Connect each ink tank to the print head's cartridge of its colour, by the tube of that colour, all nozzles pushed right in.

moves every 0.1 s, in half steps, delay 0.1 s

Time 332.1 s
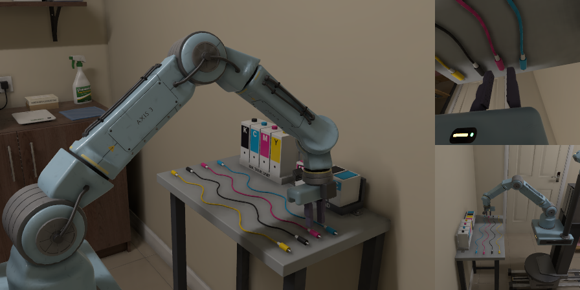C519 R557624475507599488586500552024e488528464

R498502499
R497514495500498500500
R495528488500496500500
R496530491
R499524496
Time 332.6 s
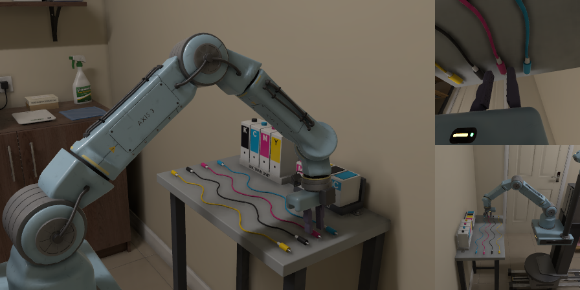C519 R556628474507599488585500553024e488529463

R501516498
R500512500
hold
hold
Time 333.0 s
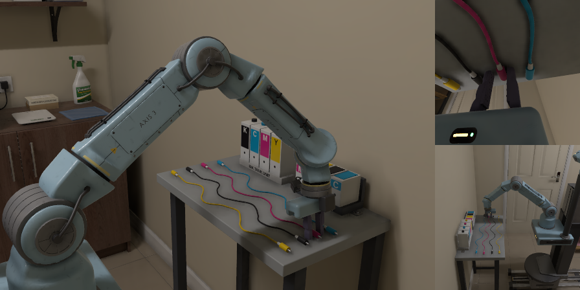C519 R556631473508599488585500553024e490531464

hold
R500504500500500500476
hold
hold
R503504503
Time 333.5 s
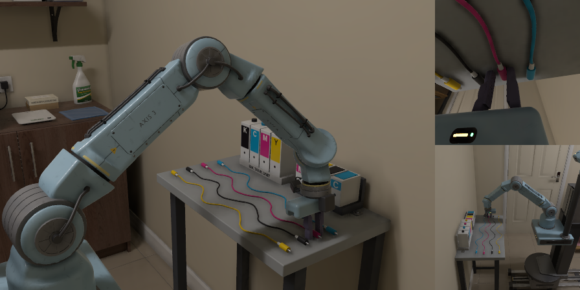C519 R556631473507599488585501553012e490531464

hold
hold
hold
R501498502
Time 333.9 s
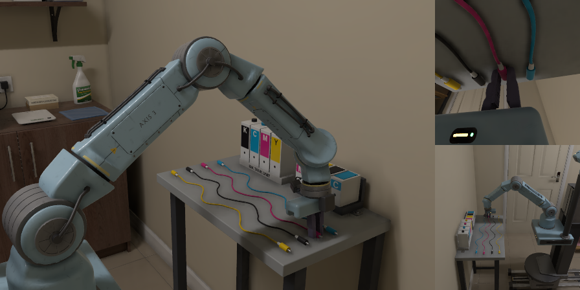C519 R556631473507599488585500553011e490531464

R501492502
R498478508500492500500
R498468514500482500500
R496466522500472500500
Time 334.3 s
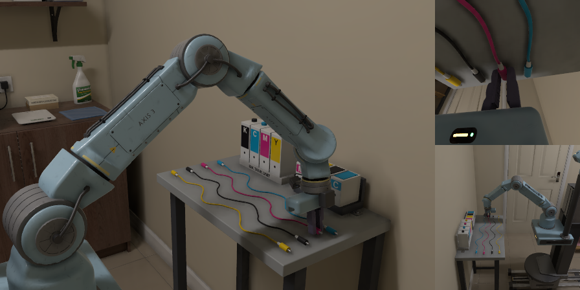C519 R556627475508599489581500559011e488529463

R494466527500468500500
R492466533500466500500
R493468538500464500500
R493472540500462500500
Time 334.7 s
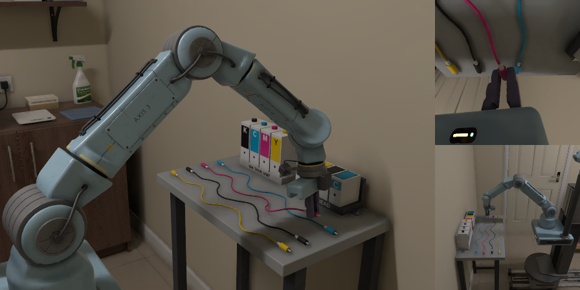C519 R554620482511599491563500578011e485525462

R491474543500462500500
R488478547500462500500
R488482547500462500500
R490488549500462500500
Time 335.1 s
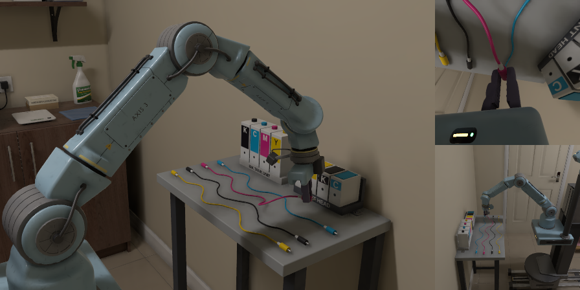C519 R552615492513599495537500593011e483523462

R490494549500464500500
R489500551500464500500
R489502551500462500500
R488504549500462500500
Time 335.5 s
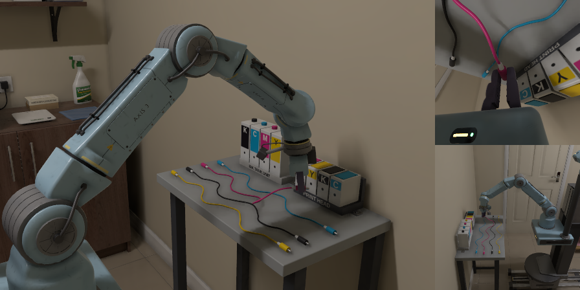C519 R550614503514599499509500600011e483524464

R488508547500464500500
R491510545500462500500
R491512545500462500500
R490512541500464500500
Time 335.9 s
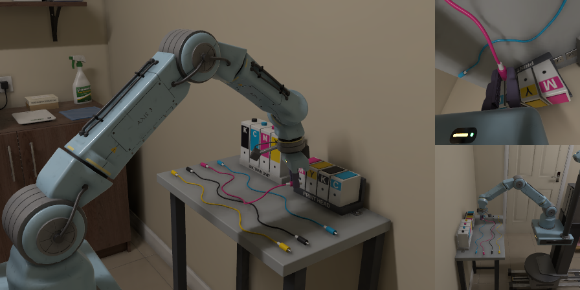C519 R547616513514599503480500598011e485527466

R491512537500464500500
R492512533500464500500
R493512529500466500500
R495508524500472500500
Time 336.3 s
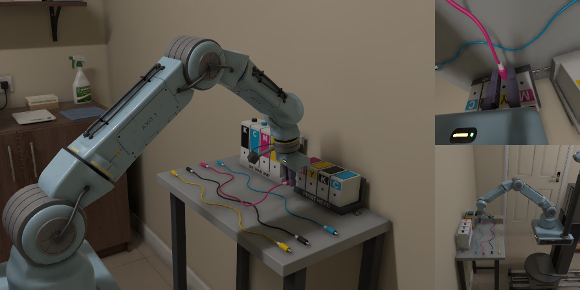C519 R545619521512599506455500589011e487531468

R495506517500478500500
R498504508500488500500
hold
R500500500
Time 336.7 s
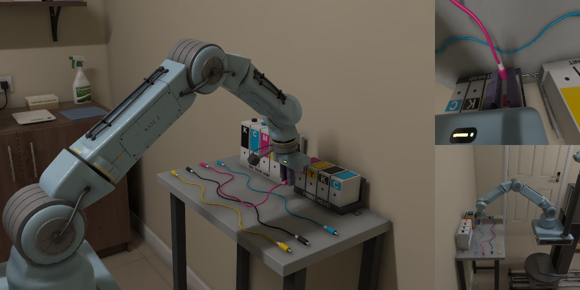C519 R545620523512599507445500584011e488532468

hold
R502500501
R508502507
R515504513
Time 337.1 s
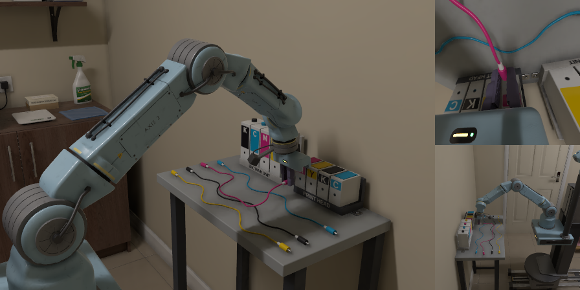C519 R545620523512599507446500584011e488532468

R518504516
R518502516
R517500513
R514500510
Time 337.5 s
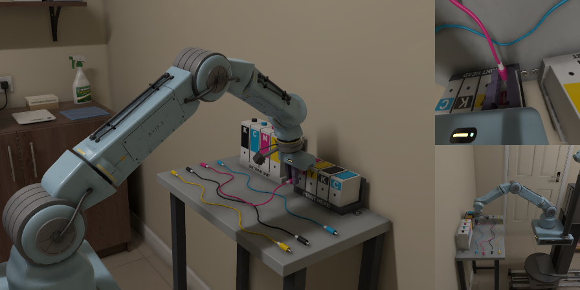C519 R549620527512599507446500584011e490536470

R510500507
R509500505
R510500507
R512500508
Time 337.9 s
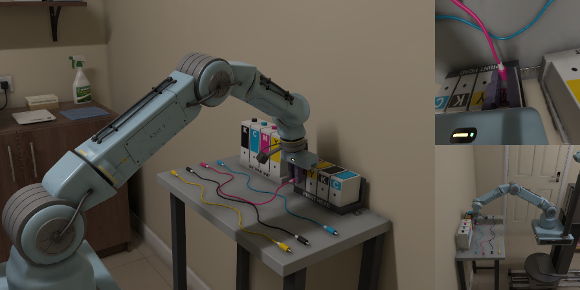C519 R551620528511599507446500584011e491540472

hold
hold
hold
R510500507
R514500508
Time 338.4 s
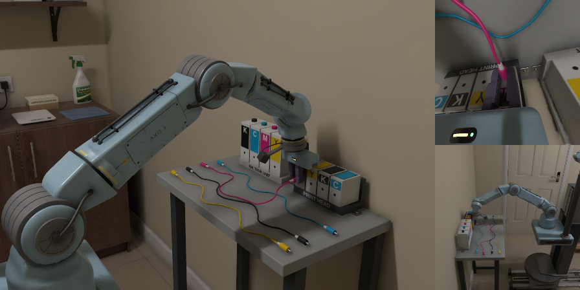C519 R552620528511599507446500584011e492541472

R516500509
R514500508
R514500508
hold
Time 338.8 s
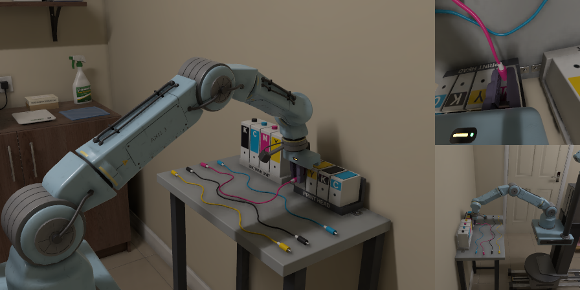C519 R552620529510599507446500584011e492542473

R511500505
R505500504
R502500501
R500500500
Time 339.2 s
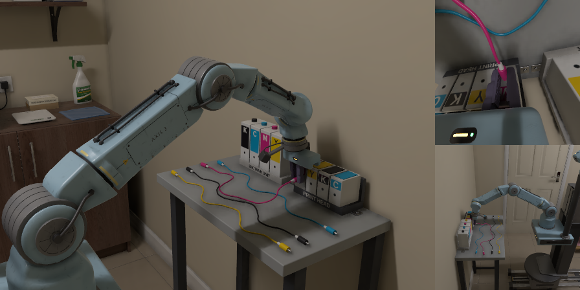C519 R552620529511599507446500584011e492541472

hold
R500500500
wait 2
R500500500500502500513
hold
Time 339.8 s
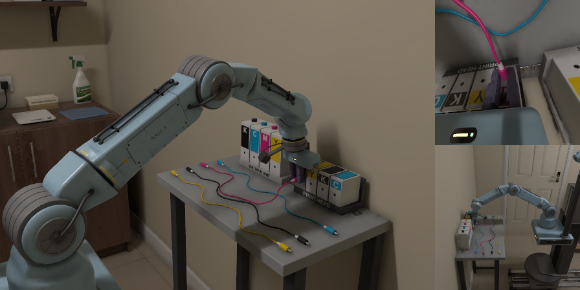C519 R552620529512599507446500584011e492541472

R500500500500500500500
hold
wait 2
R498498499
R498494499
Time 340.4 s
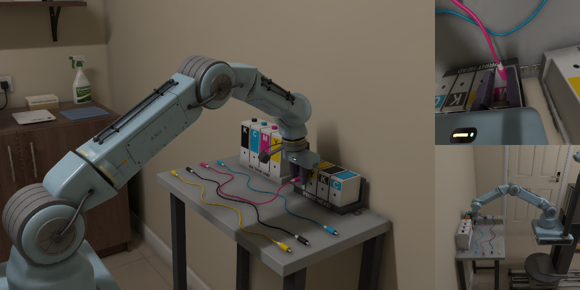C519 R552620529512599507446500584024e492540472

R494486498
R490474497
R486466490500504500500
R483466478500514500500
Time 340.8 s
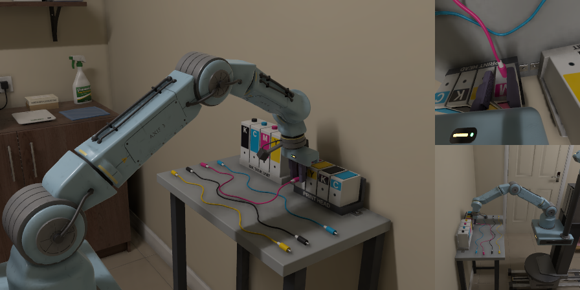C519 R551616528512599507446500584024e489536471

R483470466500522500500
R483476458500528500500
R485482452500532500500
R484484447500536500500
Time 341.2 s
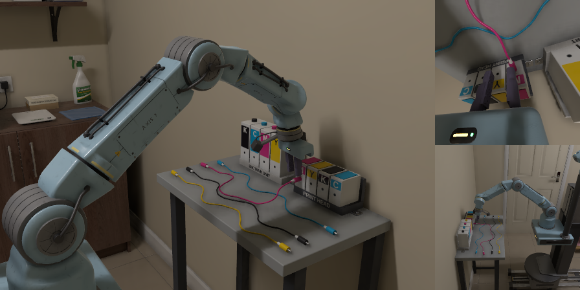C519 R547610520513599505463500593024e484527467

R484488441500538500500
R485492437500538500500
R486496435500538500500e483468472
R486500433500536500500e485472473
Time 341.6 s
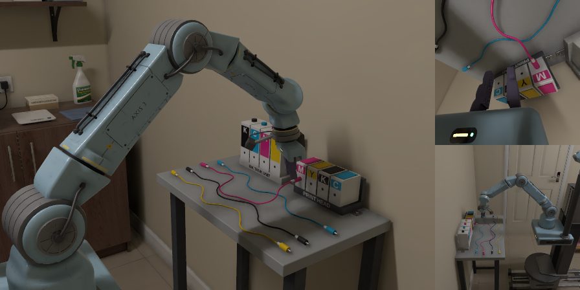C519 R544608509514599502487500599024e479521463

R487504432499536502500
R486506433499538502500
R487508432500538500500
R487510432500536500500
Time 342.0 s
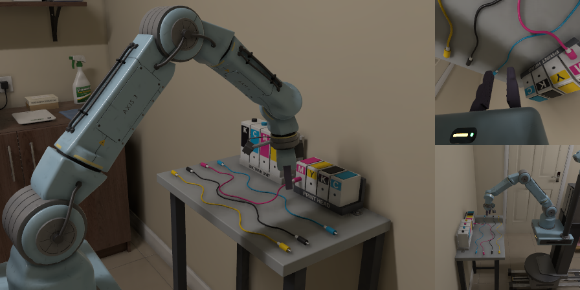C519 R541609492514599497519500598024e475514457

R489516432500538500500
R489518436500538500500
R488522440500536500500
R490524443500536500500
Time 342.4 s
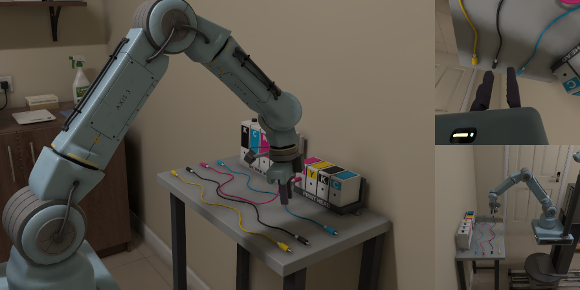C519 R538612478513599494547500588024e473511454

R491528445500538500500
R491530452500538500500
R493532458499536502500
R496530465499534502500
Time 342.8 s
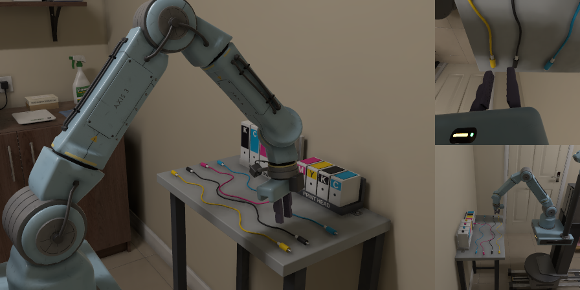C519 R536618467511599491567499574024e474512454

R496528470500530500500
R496524478500524500500
R498516487500516500500
R498506493
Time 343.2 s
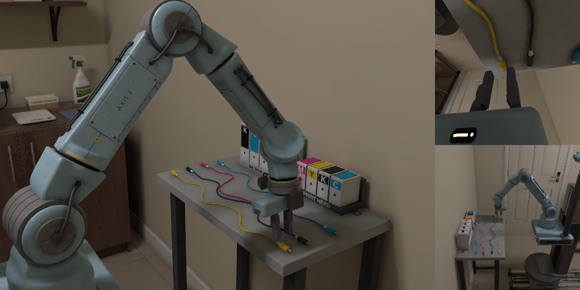C519 R535624460508599488583500555024e477515455

hold
R500500500
hold
hold
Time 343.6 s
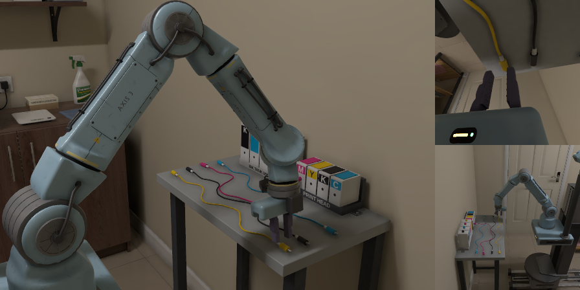C519 R535625460507599488584500554024e477515455

R503512497500498500500
R506524495500496500500
R506526495
R502522499
